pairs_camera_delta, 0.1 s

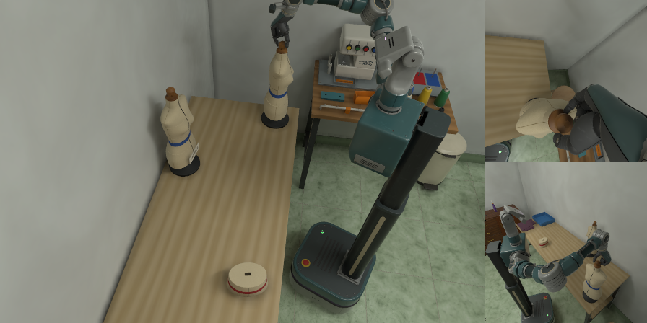R 167 -499 1534, 23 82 53, -57 -32 75, 24, tips 15 19 125, 15 74 125, 7 44 68, -10 41 61, -22 40 55. Base. Camera 2113, 0 -63 -78

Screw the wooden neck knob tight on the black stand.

position x=+0 y=+1 z=+0 rotation rx=+0.2 ry=-19.7 rz=-23.8 grip=+1 thumb thumb_x=+0 thumb_y=+0 thumb_z=+0 index index_x=+0 index_y=+0 index_z=+0 middle middle_x=+0 middle_y=+0 middle_z=+5 ring ring_x=+0 ring_y=+0 ring_z=+2 little little_x=+0 little_y=+0 little_z=+1 | base forward=+0 left=+0 turn_left=+0.0
